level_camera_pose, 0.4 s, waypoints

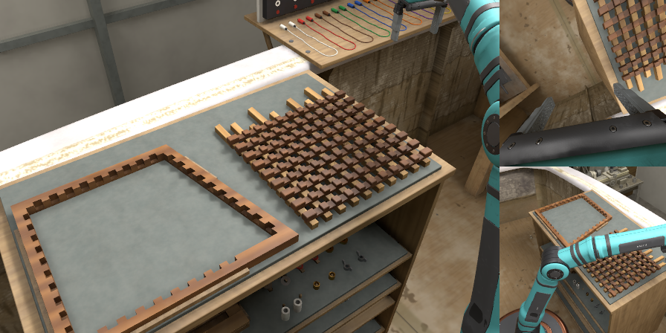R 425 552 1123, 0 100 0, -95 0 -32, 110. Camera 788, -1 67 74, 100 2 0
R606638531500600500405500468110

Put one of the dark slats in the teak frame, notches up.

R601641519500600501402501481043
